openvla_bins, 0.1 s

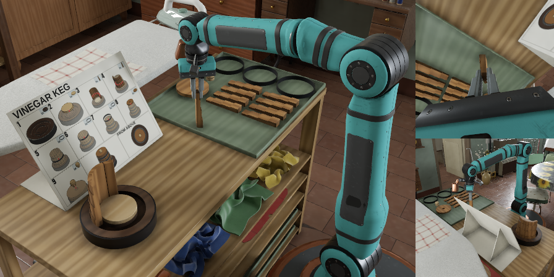R -34 -143 1534, 0 80 60, -99 10 -13, 11. Camera 938, 0 -80 -60

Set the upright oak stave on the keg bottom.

128 128 128 128 128 128 0
